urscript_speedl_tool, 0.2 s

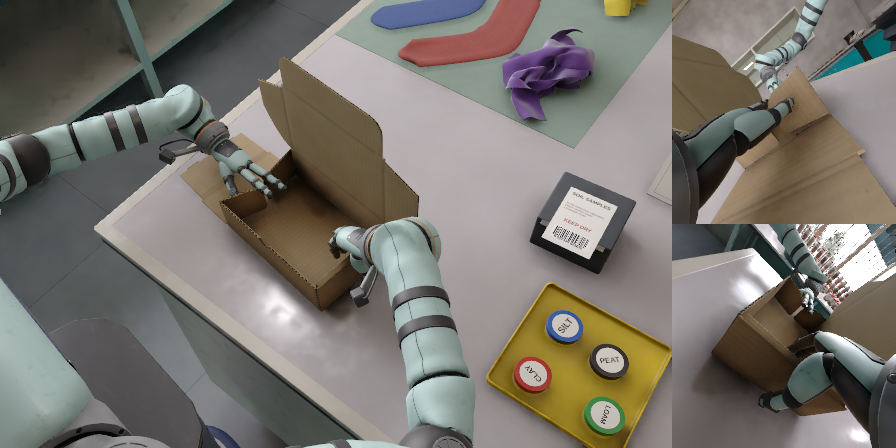R -28 889 539, -4 100 5, -60 -7 80, 53, tips 13 7 105, 18 72 106, 3 73 105. L -204 925 708, 32 84 -44, -71 52 47, 42, tips 57 -74 73, 29 -123 77, 5 -133 81. Base. Camera 924, -5 82 57, 100 6 0

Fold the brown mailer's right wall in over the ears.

speedl(in_tool([-0.001, 0.001, 0.010, 0.02, 0.00, -0.02]), a=5) # right
rq_move(88) # right
set_thumb([0.000, 0.000, 0.000]) # right
set_index([0.000, 0.000, 0.000]) # right
set_middle([0.000, 0.000, 0.000]) # right
speedl(in_tool([0.000, 0.000, 0.000, 0.00, 0.00, 0.00]), a=5) # left
rq_move(170) # left
set_thumb([0.000, 0.000, 0.000]) # left
set_index([0.000, 0.000, 0.000]) # left
set_middle([0.000, 0.000, 0.000]) # left
set_base([0.000, 0.000, 0.00])
